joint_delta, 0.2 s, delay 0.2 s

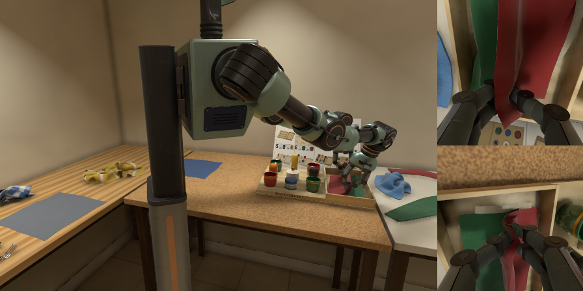R joints 53 -16 33 9 -94 -131, 594 -11 69, -20 27 -94, -77 55 32, 0, tips 0 -6 146, 12 6 148, -12 5 148. L joints 54 -9 33 -5 -77 -28, 702 141 68, 18 -3 -98, -81 57 -16, 0, tips 0 6 147, 12 -6 148, -12 -5 148. Torso joints 756. Base. Camera -137 -765 510, 25 93 -28, 96 -27 -2

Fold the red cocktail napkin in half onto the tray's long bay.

R496504492489531492500t500513494i500489496m500490495 L505499466503554503500t500488494i500508496m500511495 B500500500
